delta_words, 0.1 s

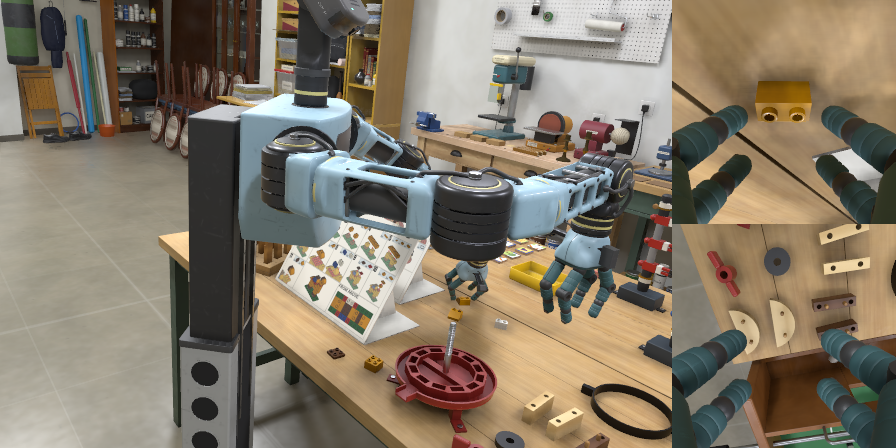R 420 401 823, 0 100 0, 90 0 44, 46, tips 19 -31 131, 19 31 132, -19 31 131, -19 -31 131. L 423 691 1473, -5 91 42, -99 0 -12, 45, tips 19 31 131, 19 -31 131, -19 -30 131, -19 30 131. Base. Camera 1501, 2 33 94, 100 -7 0

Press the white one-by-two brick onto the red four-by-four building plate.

R right 0 tipaway 0 close 1t500500500i500501500m500500500r500500500 L down 1 away 1 tipaway 0 close 1t500500500i500500500m500500500r500500500 B500500500
